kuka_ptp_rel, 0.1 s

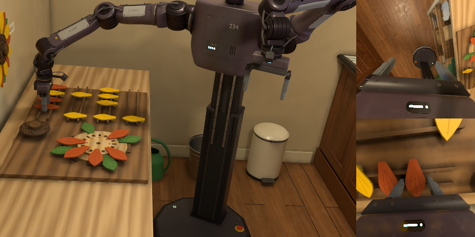R joints 66 77 -107 43 -56 25 128, 308 -723 47, 0 0 -100, 90 43 0, 62. L joints -26 143 43 106 -77 44 143, 454 235 422, 0 0 -100, 0 -100 0, 110. Torso joints 860. Base. Camera 1788 412 980, -84 -29 -46, -37 92 10

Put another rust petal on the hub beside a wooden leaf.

R: GRIP(43.3)
